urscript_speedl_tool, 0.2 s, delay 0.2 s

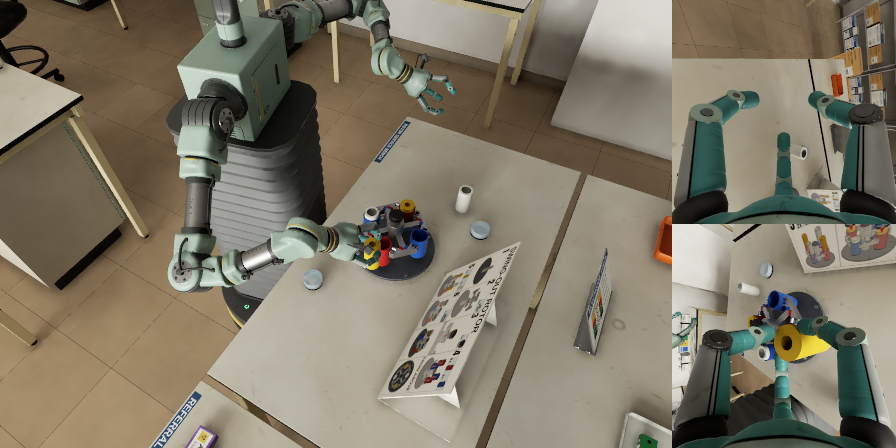R 52 937 695, 68 62 38, -54 78 -31, 34, tips 0 -20 143, 25 11 145, -26 11 145. L 310 930 1266, 81 58 -7, 57 -82 -5, 64, tips 0 40 147, 35 -20 147, -34 -20 147. Base. Camera 1159, -3 78 63, 100 4 0

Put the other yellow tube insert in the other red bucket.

speedl(in_tool([-0.051, -0.027, 0.095, -0.02, -0.12, -0.10]), a=5) # right
rq_move(220) # right
set_thumb([0.000, 0.000, 0.000]) # right
set_index([0.000, 0.000, 0.000]) # right
set_middle([0.000, 0.000, 0.000]) # right
speedl(in_tool([0.002, 0.000, 0.002, 0.00, 0.00, 0.00]), a=5) # left
rq_move(141) # left
set_thumb([0.000, 0.000, 0.000]) # left
set_index([0.000, 0.000, 0.000]) # left
set_middle([0.000, 0.000, 0.000]) # left
set_base([0.000, 0.000, 0.00])
